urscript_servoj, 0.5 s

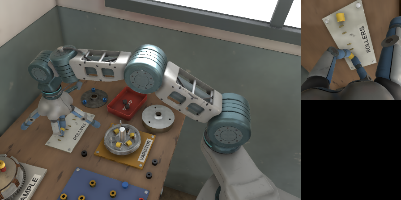R joints 41 -60 55 53 0 72 -107, 676 55 25, 0 0 -100, -58 81 0, 11, tips 0 -14 157, 120 0 142, 0 16 157, -120 0 141. Torso joints 486. Camera 130 449 764, 34 -64 -69, -86 -52 5
servoj([0.7222, -1.0459, 0.9561, 0.9236, 0.0005, 1.2636, -1.8691])
rq_move(238)
set_thumb([0.000, -0.014, 0.157])
set_index([0.120, 0.000, 0.142])
set_middle([0.000, 0.016, 0.157])
set_ring([-0.120, 0.000, 0.141])
set_torso([0.486])

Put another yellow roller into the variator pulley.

servoj([0.7348, -1.0620, 0.9153, 0.9403, 0.0004, 1.2874, -1.8829])
rq_move(255)
set_thumb([0.000, -0.008, 0.155])
set_index([0.109, 0.000, 0.150])
set_middle([0.000, 0.007, 0.154])
set_ring([-0.107, 0.000, 0.151])
